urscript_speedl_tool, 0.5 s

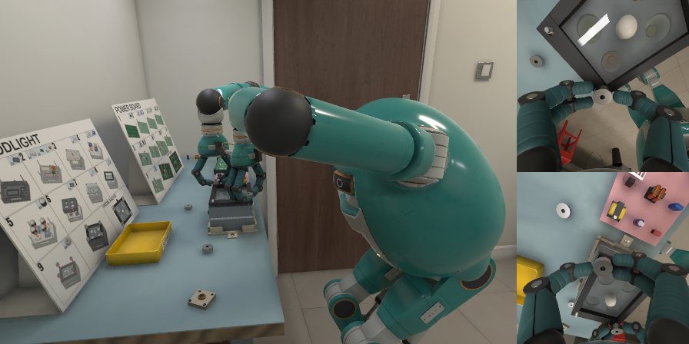R -133 277 827, 0 100 0, 86 0 52, 25, tips 0 -22 130, 12 20 130, -12 20 131. L -34 277 705, 1 100 0, 58 0 81, 25, tips 0 22 130, 12 -20 130, -12 -20 130. Base. Camera 365, -1 28 96, 100 3 0

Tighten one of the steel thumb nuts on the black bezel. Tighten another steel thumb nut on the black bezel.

speedl(in_tool([0.000, 0.000, -0.001, -0.01, 0.00, -2.17]), a=5) # right
rq_move(205) # right
set_thumb([0.000, 0.000, 0.000]) # right
set_index([0.000, 0.000, 0.000]) # right
set_middle([0.000, 0.000, 0.000]) # right
speedl(in_tool([0.000, 0.000, -0.001, 0.00, 0.00, -2.16]), a=5) # left
rq_move(206) # left
set_thumb([0.000, 0.000, 0.000]) # left
set_index([0.000, 0.000, 0.000]) # left
set_middle([0.000, 0.000, 0.000]) # left
set_base([0.000, 0.000, 0.000])
